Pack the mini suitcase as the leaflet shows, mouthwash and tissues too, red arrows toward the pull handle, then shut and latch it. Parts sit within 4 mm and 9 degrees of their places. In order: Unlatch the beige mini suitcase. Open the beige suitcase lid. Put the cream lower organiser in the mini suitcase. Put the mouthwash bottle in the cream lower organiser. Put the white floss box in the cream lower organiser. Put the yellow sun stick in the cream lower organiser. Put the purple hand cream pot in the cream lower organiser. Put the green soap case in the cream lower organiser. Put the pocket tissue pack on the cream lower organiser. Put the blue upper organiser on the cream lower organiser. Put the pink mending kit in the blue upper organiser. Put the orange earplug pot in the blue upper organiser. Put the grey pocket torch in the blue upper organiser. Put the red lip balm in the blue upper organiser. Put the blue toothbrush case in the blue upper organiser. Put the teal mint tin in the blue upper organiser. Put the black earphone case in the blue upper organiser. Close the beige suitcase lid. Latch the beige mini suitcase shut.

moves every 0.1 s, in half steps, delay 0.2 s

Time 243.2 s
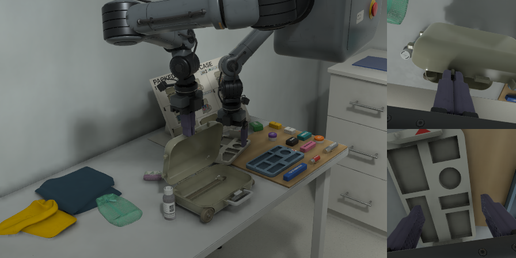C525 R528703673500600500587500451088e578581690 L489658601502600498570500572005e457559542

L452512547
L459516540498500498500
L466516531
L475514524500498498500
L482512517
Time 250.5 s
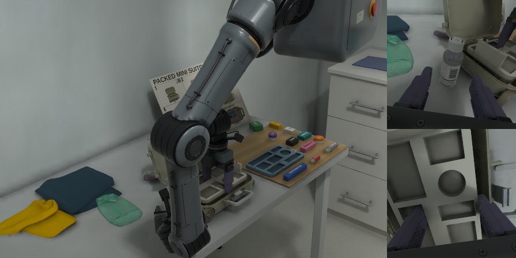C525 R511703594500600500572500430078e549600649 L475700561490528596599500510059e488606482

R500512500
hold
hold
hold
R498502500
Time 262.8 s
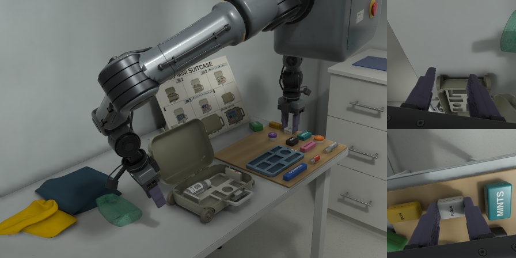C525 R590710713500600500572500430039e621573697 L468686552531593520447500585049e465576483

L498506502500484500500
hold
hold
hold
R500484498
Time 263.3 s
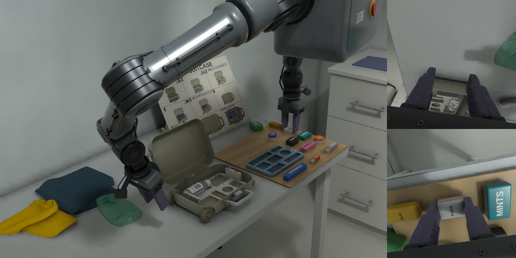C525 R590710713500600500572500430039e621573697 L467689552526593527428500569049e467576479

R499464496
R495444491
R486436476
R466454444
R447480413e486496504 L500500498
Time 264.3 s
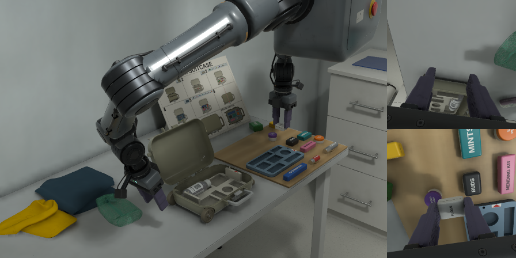C525 R576696689500600500572500430039e622567699 L467689552526593527428500569049e467576479

R440494398
R439494400
R441494400
R441492400e412538477
R441494400
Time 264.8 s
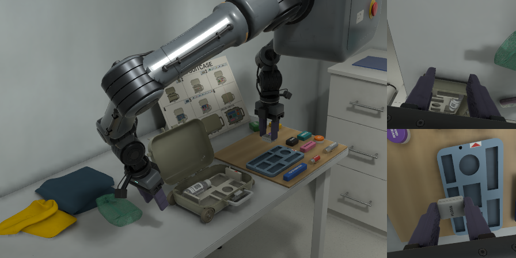C525 R559694661500600500572500430039e605576698 L467689552526593527428500569049e467576479

R439494400
R439494400
R439496400e406536441
R441498400e407532433
R441500402e416530427
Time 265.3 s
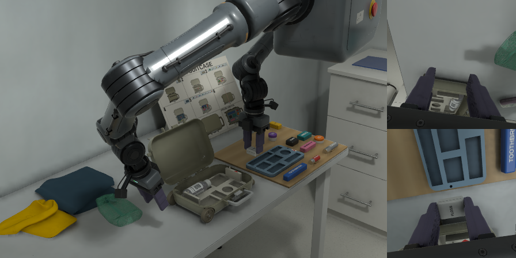C525 R542692633500600500572500430039e581588688 L467689552526593527428500569049e467576479

R446504411e428528426
R465524439e457524442
R483544470
R495546491
R498536500
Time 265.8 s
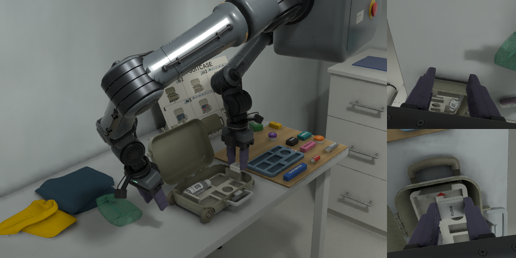C525 R528694609500600500572500430039e560596669 L467689552526593527428500569049e467576479

R500518500
hold
R500500502
hold
hold
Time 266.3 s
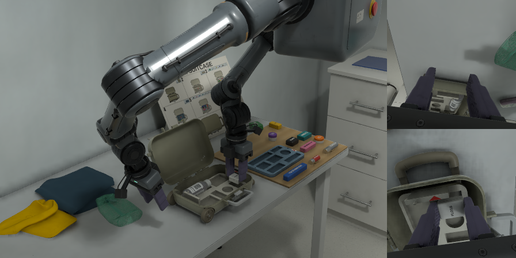C525 R527702607500600500572500430039e560599666 L467689552526593527428500569049e467576479

hold
R498510502
R498518502502500500500
R500518500
R500516500
R500516500
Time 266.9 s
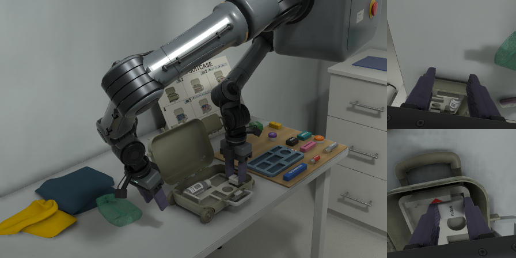C525 R527704608500600501572500430039e560600665 L467689552526593527428500569049e467576479

R500512500500500500510
R500506500500500500505
hold
hold
hold
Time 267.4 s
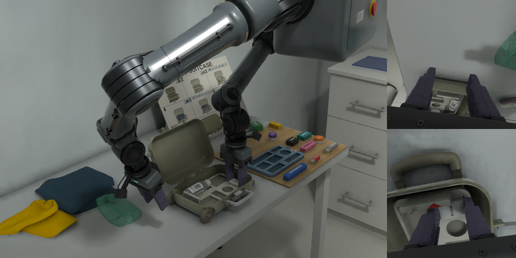C525 R527707608500600501572500430039e561601663 L467689552526593527428500569049e467576479

hold
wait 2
R500482500
R500462502
R504442514e500474530
R515434530500500500504e509466545
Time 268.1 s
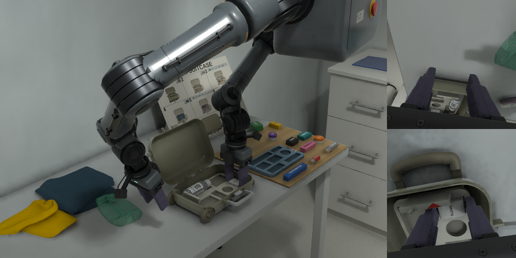C525 R527706607500600501572500430044e561601664 L467689552526593527428500569049e467576479

R528456569e536464565
R543486603500500498507e566466577
R554502617e582464579
R552504618e585460570
R549504616e588458562
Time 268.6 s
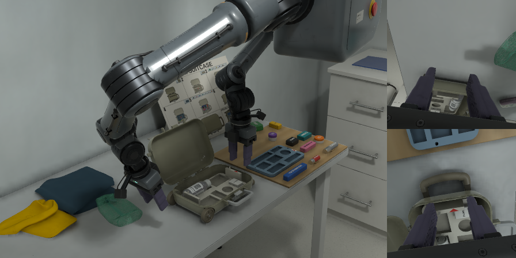C525 R533694622500600501572500430051e568592679 L467689552526593527428500569049e467576479

R549506616500500500504e587458552
R552506618e583458542
R550506618e580460533
R550506618e575462525
R549506616500502500504e567466518 L500500500
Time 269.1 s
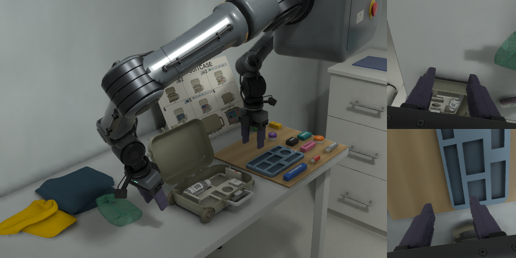C525 R547695655500600500572500430055e592581695 L467689552526593527428500569049e467576479

R549506616e563468513
R550506618e552472509
R550506618e541476506
R550506618500500500504e533482503
R549506616e524488500
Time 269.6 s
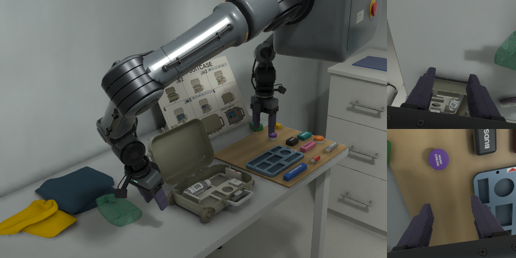C525 R561697688500600500571500430059e610572699 L467689552526593527428500569049e467576479

R549508614e514494500
R543510601e502502500
R535514584e493508497
R522524551e487516494
R509530523e485520492
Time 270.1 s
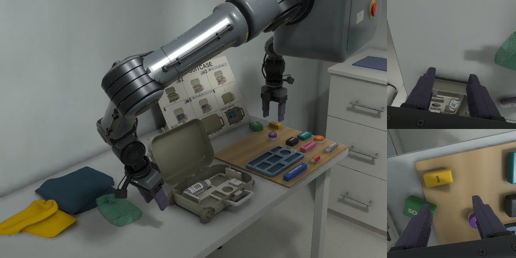C525 R575699719500600500571500430063e615569700 L467689552526593527428500569049e467576479

R501520506e487512496
hold
hold
hold
R500512500
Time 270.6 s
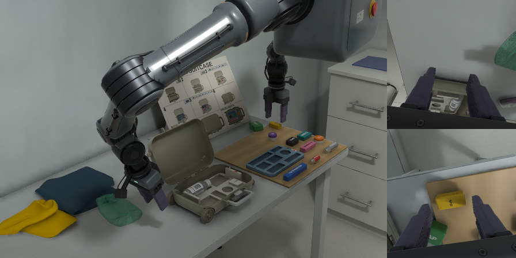C525 R578704726500600500571500430063e611573699 L467689552526593527428500569049e467576479

R498524500500500502500
R498526500
R500522500500500500479
R498514500
R500508500
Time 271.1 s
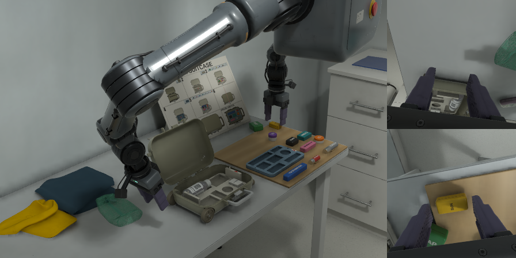C525 R578708727500600500571501430063e610576698 L467689552526593527428500569049e467576479

hold
R500502500
hold
hold
hold
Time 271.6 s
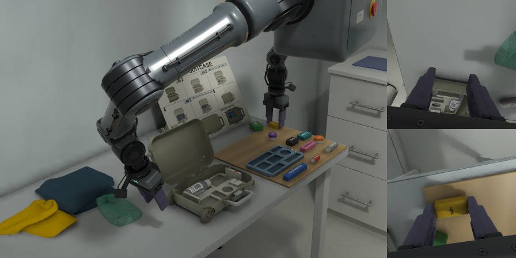C525 R577710727500600500571500430049e608578697 L467689552526593527428500569049e467576479

R500500500500500500504
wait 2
R500484500
R500464498
R495444491
R488436473
R471454440
R456480407e501486504
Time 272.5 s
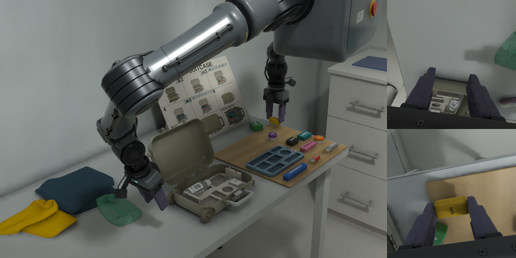C525 R577703726499600501571501430049e613572699 L467689552526593527428500569049e467576479

R448494392
R448494392
R450494394
R448494394
R448494392e453518497
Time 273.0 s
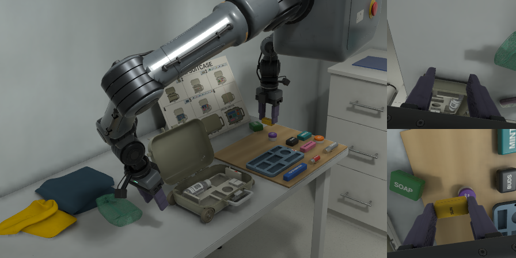C525 R565696702500600501571501430049e614569700 L467689552526593527428500569049e467576479

R448494394e445520494
R448494396e440526489
R450494394e435528485
R450494392
R448494394
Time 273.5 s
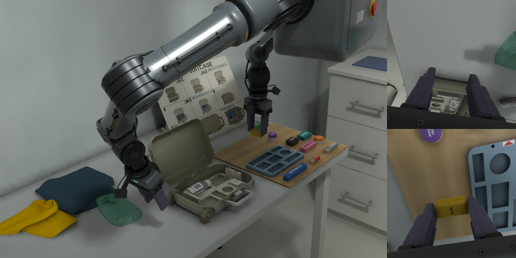C525 R551694673500600501571501430049e601574698 L467689552526593527428500569049e467576479

R448494394
R448494394
R450496394500498500500e414532450
R450498394e413528442
R448498396
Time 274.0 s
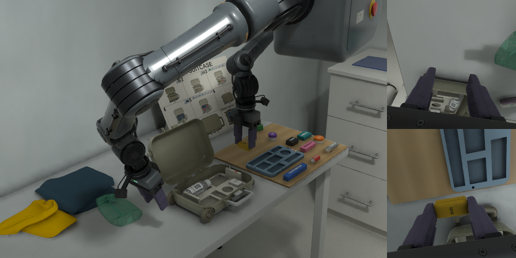C525 R537692643500600500571500430049e581584690 L467689552526593527428500569049e467576479

R448498394
R448500392
R448500394
R451502398e434516411
R456506407e443512413
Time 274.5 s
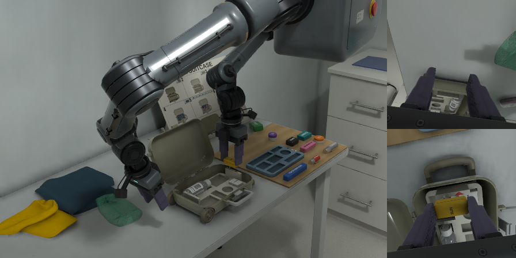C525 R522692613500600500572500431049e559593670 L467689552526593527428500569049e467576479

R468524436e468514432
R485544470
R497546492
R500536500
R500520500
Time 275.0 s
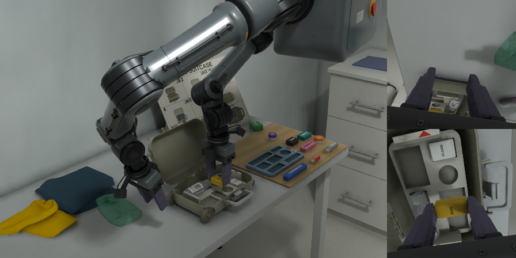C525 R512697592500600500572500430049e547597650 L467689552526593527428500569049e467576479

hold
hold
hold
hold
R500508500
R500516500
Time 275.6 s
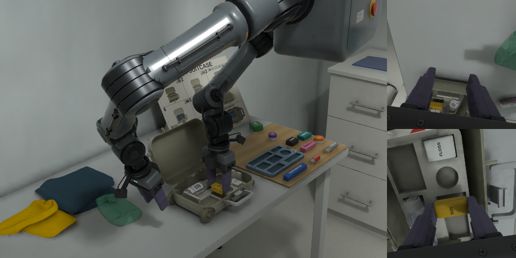C525 R512702592500600500572500431049e548599649 L467689552526593527428500569049e467576479

R500516500500500498500
R500514500
R500514500
R502512500500500500510
R502506500500500500505
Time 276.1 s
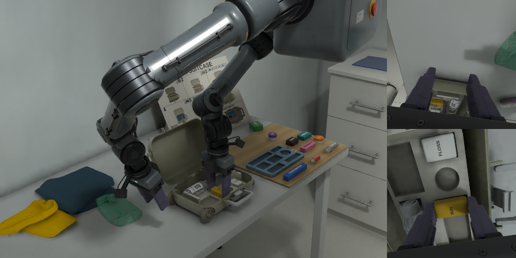C525 R512706592500600500572500431049e548601647 L467689552526593527428500569049e467576479

hold
hold
hold
hold
hold
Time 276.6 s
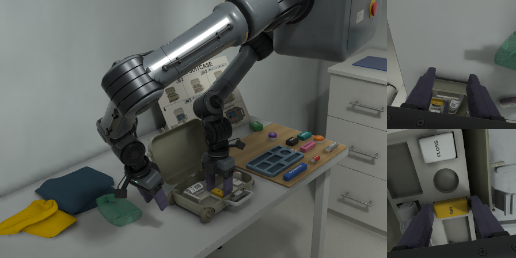C525 R512707592500600500572500430056e549601646 L467689552526593527428500569049e467576479

hold
R498480500
R501460504
R509444517
R522438537500502500500
R539458573e528474581
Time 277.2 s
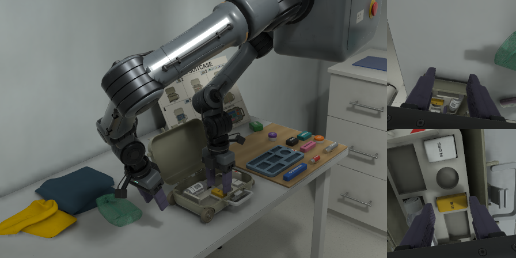C525 R513701593500600500572500431054e548600648 L467689552526593527428500569049e467576479

R556486603e551474598
R566500618
R566502618500502500497
R564502616
R564502616e586462576
